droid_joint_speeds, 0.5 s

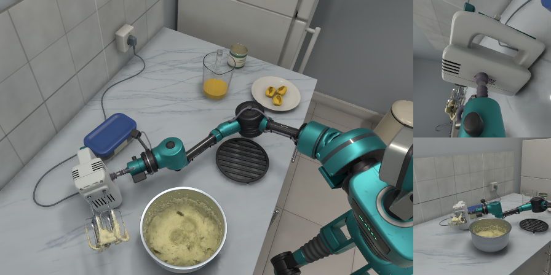R joints 88 60 -72 81 -3 -17 -40, 675 -375 103, 98 4 -19, -13 -56 -82, 0. Torso joints 400. Camera 676 140 892, -30 -56 -77, -93 36 10

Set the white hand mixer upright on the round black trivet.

[-0.19, 0.23, 0.09, 0.55, -0.15, -0.75, 0.23, 1.00, 0.000]
